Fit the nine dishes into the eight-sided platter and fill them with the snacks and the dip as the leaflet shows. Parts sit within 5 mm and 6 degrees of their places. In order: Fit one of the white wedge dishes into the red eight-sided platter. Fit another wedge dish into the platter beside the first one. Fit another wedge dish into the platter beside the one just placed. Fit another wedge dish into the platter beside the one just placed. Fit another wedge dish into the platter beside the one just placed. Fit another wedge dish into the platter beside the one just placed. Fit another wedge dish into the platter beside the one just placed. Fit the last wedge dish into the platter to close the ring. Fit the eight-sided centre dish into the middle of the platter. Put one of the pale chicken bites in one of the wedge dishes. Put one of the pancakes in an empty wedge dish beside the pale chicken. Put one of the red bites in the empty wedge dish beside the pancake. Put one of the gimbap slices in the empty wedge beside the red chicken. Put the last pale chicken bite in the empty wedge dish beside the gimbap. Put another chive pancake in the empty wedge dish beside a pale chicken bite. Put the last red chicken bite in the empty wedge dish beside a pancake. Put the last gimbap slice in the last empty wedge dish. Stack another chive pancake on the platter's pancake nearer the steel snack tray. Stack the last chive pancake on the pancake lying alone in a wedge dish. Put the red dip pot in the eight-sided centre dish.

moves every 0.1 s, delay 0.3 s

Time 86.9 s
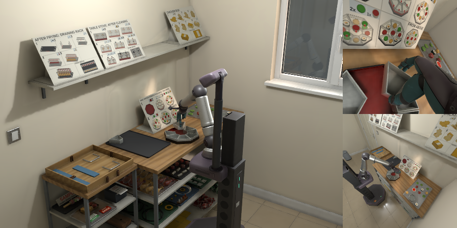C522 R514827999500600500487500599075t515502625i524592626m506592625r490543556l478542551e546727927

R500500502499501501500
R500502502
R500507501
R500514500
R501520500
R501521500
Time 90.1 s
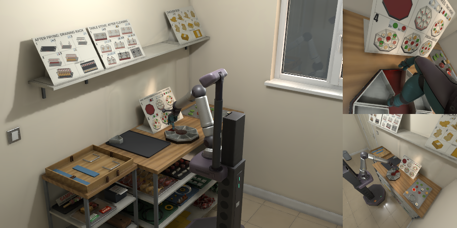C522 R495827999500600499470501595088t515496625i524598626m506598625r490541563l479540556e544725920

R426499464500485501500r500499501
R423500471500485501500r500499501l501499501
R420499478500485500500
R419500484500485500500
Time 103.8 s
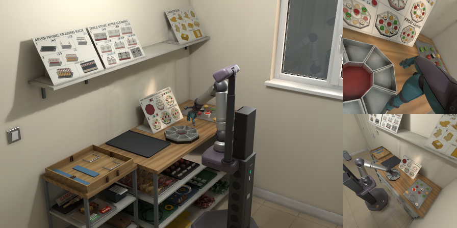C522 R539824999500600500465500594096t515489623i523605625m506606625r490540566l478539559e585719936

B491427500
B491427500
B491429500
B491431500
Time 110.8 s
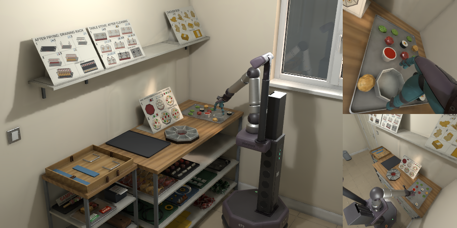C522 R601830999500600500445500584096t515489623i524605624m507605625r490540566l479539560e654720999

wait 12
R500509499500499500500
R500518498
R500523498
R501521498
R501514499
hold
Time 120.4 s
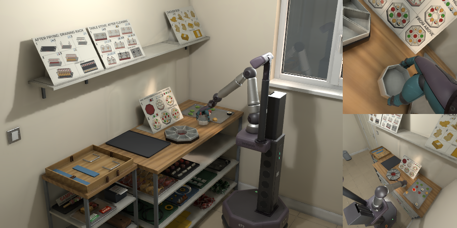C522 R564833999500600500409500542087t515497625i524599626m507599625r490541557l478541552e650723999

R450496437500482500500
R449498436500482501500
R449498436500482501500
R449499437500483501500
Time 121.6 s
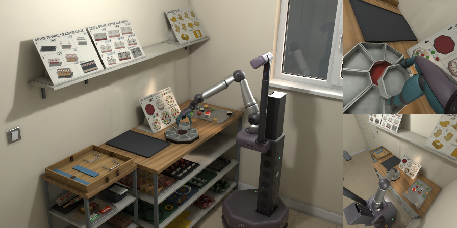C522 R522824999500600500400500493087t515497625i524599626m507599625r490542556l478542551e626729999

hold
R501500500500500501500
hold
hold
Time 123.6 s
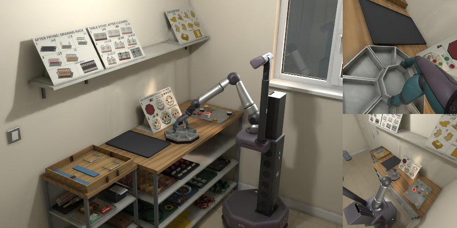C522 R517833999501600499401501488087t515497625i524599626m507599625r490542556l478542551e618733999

R502504501
R502504501
R501499500
hold
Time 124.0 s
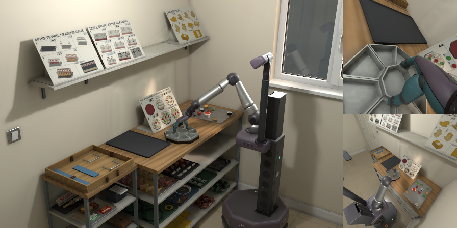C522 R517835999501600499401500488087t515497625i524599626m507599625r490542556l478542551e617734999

hold
R502499500
hold
Rt501523501m499488500r500501500
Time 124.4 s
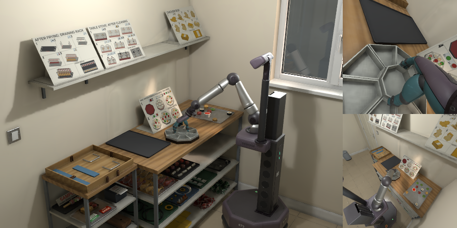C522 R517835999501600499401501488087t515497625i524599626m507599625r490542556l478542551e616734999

R502499501t501514501i500493501m499492500
Rt500502500i500499500m500499500r499500500
R502497501t500498500i500502500m500502500r500499500
R501495501t500497500m500504500
R501491500t500494499i500504500m500506500r500499501l500499501
R501485500t500494499i500504499r500499502
R501480500r500499506l501498505
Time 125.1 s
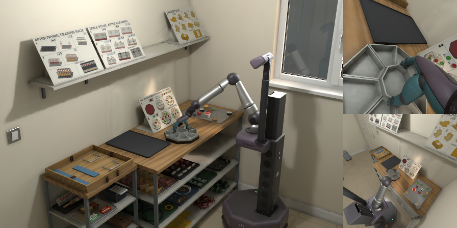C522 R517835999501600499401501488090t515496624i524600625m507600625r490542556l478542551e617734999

R501477500r500499505l501499504
R501479500l501498504
R501486500r500500505l500500504
Rr500501504l500500504
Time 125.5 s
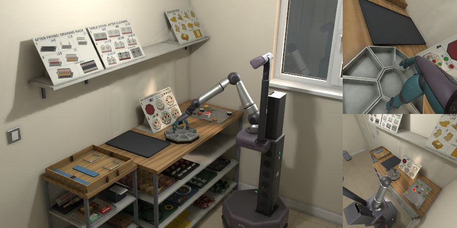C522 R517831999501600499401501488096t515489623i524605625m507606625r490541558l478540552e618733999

hold
Rr500500501
hold
hold
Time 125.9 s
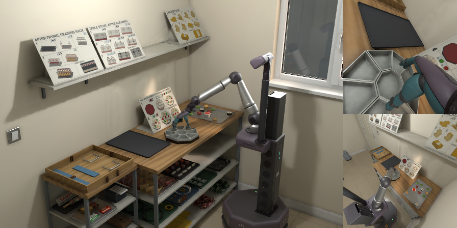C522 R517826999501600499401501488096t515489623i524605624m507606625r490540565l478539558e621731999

hold
R502499501
hold
R502498501
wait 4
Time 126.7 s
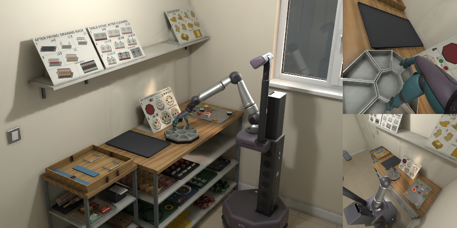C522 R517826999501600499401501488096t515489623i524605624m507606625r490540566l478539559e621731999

Ri499500500m500496501
Ri496500500m498477497
Rt500499500i494500500m498449480
Ri493500500m500444456
Rm501464456
Rm502487472
Rm501497491
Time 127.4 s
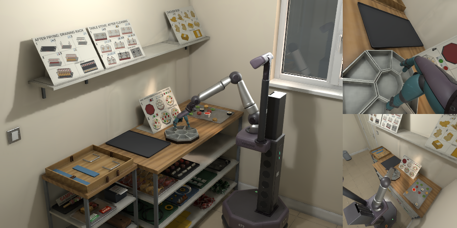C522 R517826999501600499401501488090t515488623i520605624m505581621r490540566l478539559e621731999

Rm500499495
hold
Rm500500497
hold
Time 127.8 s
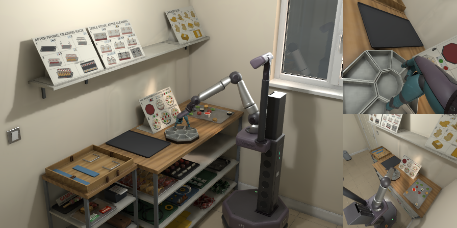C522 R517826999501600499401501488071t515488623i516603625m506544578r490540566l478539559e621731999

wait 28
R509500508500501500500t500506501i499497501
R517500517500502500500t500516502i499488501
R529500529500505500500t500516501
R539500538500507500500t500513500i500490500
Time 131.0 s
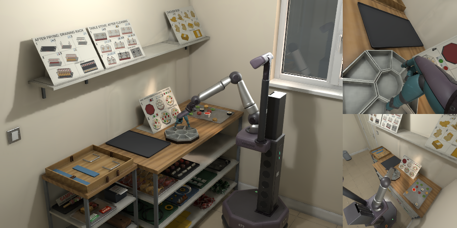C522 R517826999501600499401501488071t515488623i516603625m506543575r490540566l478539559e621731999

R548501548500509500500t500510499i500491499
R555501555501510500500t500506500i500490500
R559501560500511500500i500501500
R561501561500511500500t500510500i500495500m500500499l501500499
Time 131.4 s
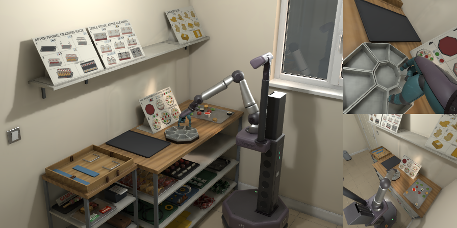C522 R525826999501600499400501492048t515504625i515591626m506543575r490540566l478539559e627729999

R561502561500511500500t500503500i500497500m500500499l501500500
R561502561500512500500t500506500i501491500l500500499
R561502561501512500500t500498500i500499500m500500501l500500501
R561501562501512500500m500500501
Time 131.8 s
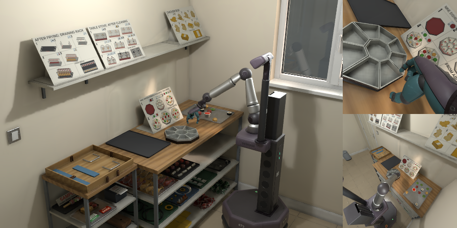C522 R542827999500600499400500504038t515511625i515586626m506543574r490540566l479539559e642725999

R561501562501511499500t500497500
R560501561500511499500
R558502557500511499500e538506508
R553502553500510500500e535507508
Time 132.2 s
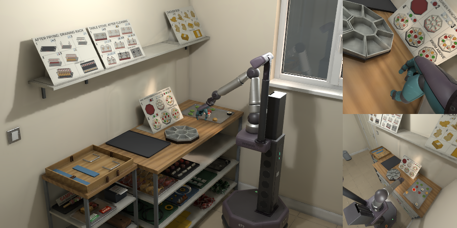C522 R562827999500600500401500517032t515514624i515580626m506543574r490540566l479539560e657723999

R546505545500509500500e529507509
R538508538500507500500
R527514526500506500500
R517517517
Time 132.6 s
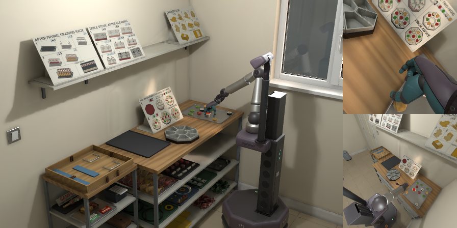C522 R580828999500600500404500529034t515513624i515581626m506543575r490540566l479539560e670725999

R509514508
hold
hold
hold
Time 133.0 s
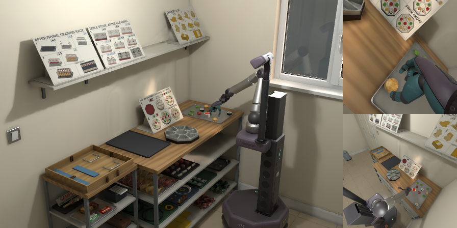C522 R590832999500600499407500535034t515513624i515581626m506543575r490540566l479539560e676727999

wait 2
R500499499
hold
R499499498
hold
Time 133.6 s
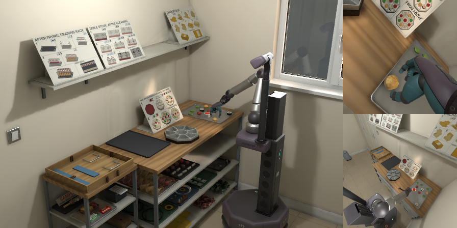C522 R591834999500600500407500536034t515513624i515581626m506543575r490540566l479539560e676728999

R500500499
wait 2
R500508498
R500516497501500500500
R500521497
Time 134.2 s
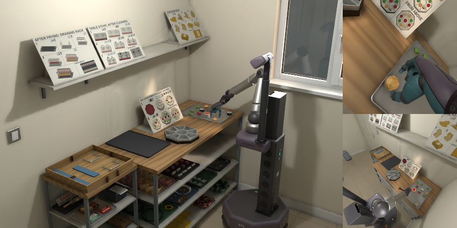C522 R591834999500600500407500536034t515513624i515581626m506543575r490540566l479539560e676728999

R500520498
R501513499
R501507499
hold
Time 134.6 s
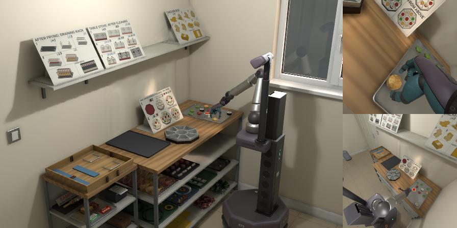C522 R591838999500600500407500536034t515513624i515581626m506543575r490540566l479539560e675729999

hold
hold
Rt500505500i500495500
hold
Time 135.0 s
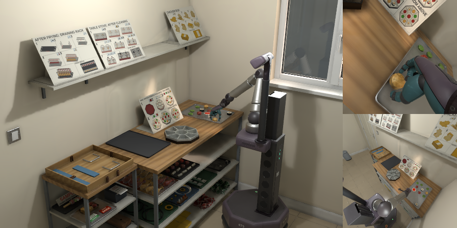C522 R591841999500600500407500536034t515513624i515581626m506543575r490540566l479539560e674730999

Rt500505500i500495500
Rt500504500i500494500
Rt500504500i500494500
Rt500504500i500494500
Rt500501500i500498500
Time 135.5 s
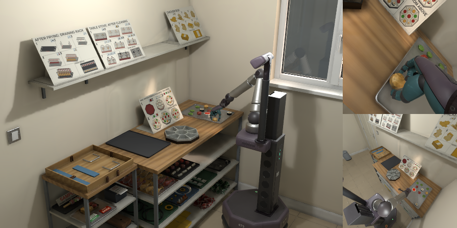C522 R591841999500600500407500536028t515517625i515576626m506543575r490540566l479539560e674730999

Rt500505499i501494499m500500498r500500499l500500499
Rt500506499m500500497r500500497l500500497
Rt500507499i501492499m500500497
R500498500m500500497r500500497
R500489500m500500497r500500497l501501498
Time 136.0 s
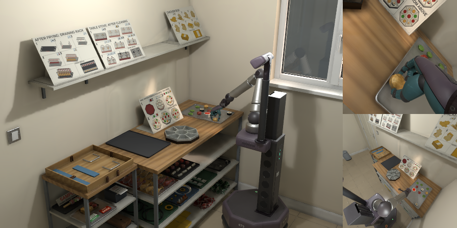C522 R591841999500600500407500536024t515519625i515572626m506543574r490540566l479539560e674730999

R499477499m500500497l501501498
R493465494m500500497r500501498l500501498
R483459487500499500500
R465467475
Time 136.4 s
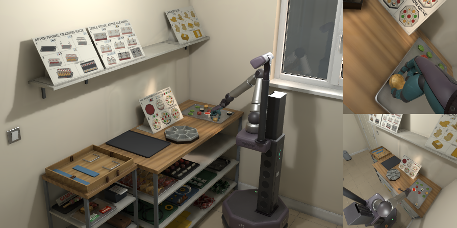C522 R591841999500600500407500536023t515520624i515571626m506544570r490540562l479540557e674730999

R448479464500498500500m500501499r499501499l500500499
R436491455500498500500
R431496452500497500500
R430498452
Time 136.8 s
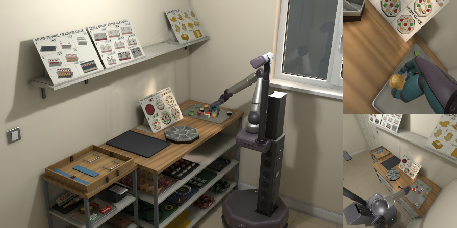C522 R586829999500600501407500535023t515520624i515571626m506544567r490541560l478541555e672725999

R431498452500497501500
R431498451500497501500
R431499450
R430499450500497500500
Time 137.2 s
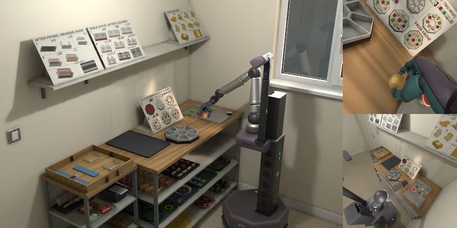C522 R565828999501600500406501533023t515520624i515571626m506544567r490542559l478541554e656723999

R430499450
R430499450500497501500
R431499450500497501500
R434499453
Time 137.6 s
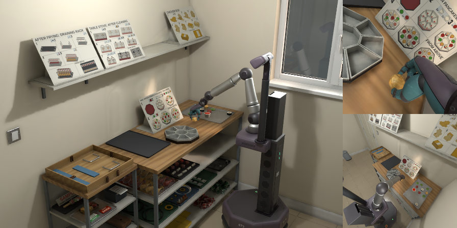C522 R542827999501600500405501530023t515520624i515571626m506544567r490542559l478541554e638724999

R439499456500498501500e454521487
R447500462500498501500
R455501468
R466505476t502507499
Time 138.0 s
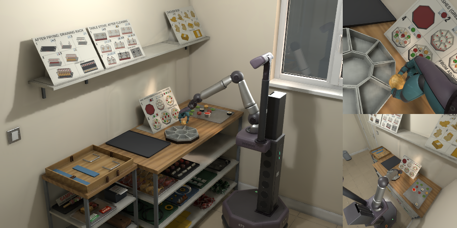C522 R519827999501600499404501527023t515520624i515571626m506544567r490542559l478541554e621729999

R476508482
R487508490
hold
hold
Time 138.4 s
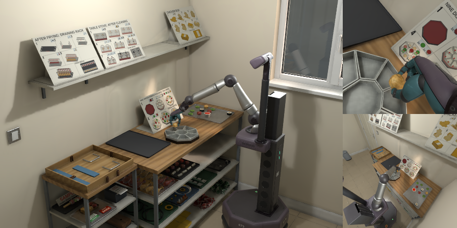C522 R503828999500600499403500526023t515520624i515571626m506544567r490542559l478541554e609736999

hold
R501499500500499500500t499506499
hold
hold
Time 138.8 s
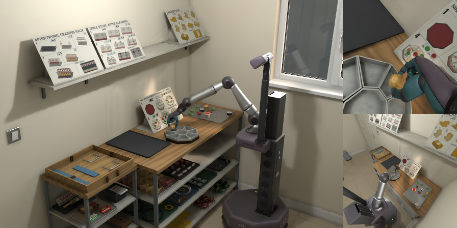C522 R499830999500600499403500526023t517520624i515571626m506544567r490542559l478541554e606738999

hold
R503506500
R504512499
R504519499
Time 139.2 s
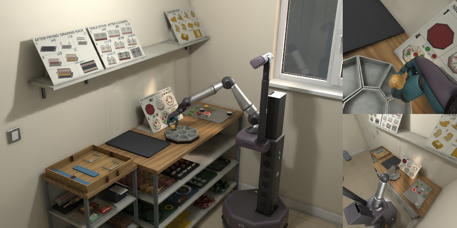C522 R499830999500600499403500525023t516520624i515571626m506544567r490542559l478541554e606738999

R503520500501500500500
R502518500
R501514500
R501508501
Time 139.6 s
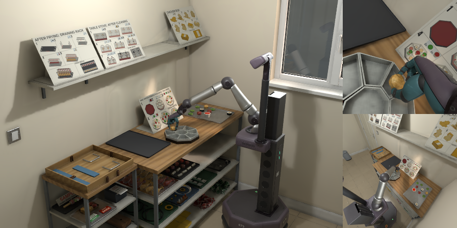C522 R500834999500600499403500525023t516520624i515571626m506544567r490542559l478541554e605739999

hold
hold
hold
hold
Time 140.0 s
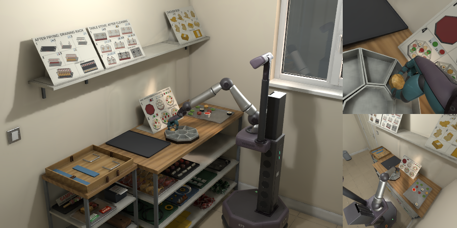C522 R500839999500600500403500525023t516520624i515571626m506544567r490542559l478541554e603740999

hold
hold
R502499501
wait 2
R502499500
Rt500503499i500497499
R502498500t499500500i500499500
Rt500497500i500502500
R501497500t500495500i500504500
R501491500t500493500i500508500m500500502r500500502l500500501
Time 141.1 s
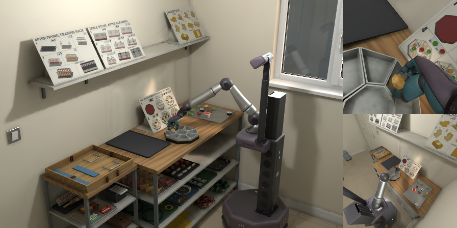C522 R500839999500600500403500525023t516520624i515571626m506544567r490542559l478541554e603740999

R501482500t499492500i500508499m500499505r500498503l501499503
R506474507t499492500r500498504l501498503
R515470520500501500500m500499505r500498503l501499503
R526474537i499500500r500500502
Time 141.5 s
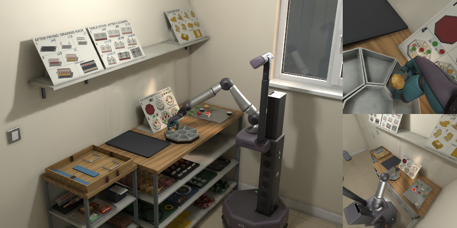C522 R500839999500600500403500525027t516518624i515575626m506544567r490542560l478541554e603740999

R536483552500502500500t500503500i500498500r500500502l500500502
R543492562500502500500i500497500m500500501
R546496567500502500500t500504500r500500502
R548498569500502500500
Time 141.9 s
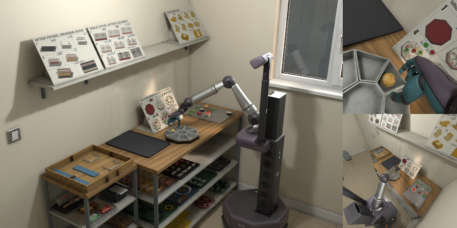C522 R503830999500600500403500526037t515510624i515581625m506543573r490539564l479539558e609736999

R548499569499503500500
R549499569t500501500
R548499569500503500500e539502538
R549499570e539505537
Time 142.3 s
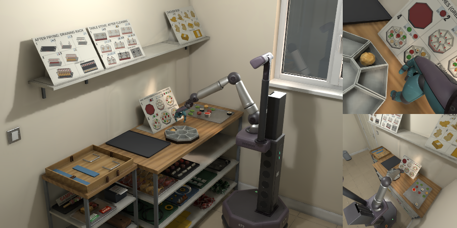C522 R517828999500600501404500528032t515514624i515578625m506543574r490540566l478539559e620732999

R549499570500502500500e539507536
R548499570500502500500e537510535
R545499571500503500500
R538500573
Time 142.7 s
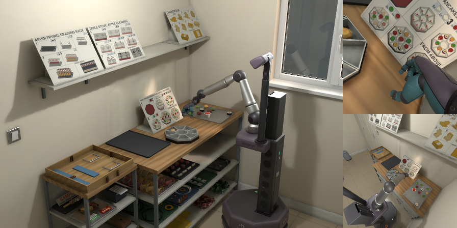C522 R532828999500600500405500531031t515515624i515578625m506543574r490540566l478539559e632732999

R527499576500503500500
R510500574
R492500568500502500500
R479502558500502500500
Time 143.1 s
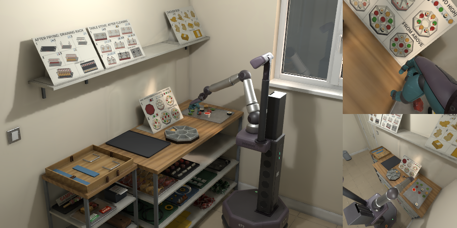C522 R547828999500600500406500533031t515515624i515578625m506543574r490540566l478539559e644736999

R473506546
R477511534
R484515521501501500500
R492515512
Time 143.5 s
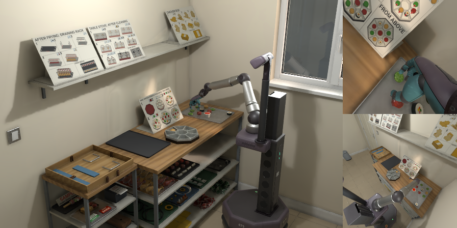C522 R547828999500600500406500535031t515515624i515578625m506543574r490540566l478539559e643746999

R496510504501501501500
hold
hold
R501499499
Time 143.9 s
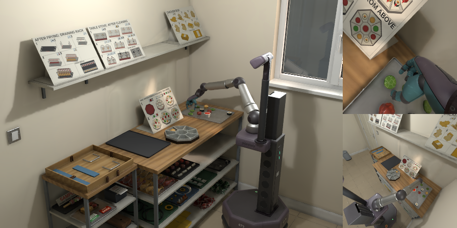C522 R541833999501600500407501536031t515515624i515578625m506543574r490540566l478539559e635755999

hold
hold
hold
hold
R500499499
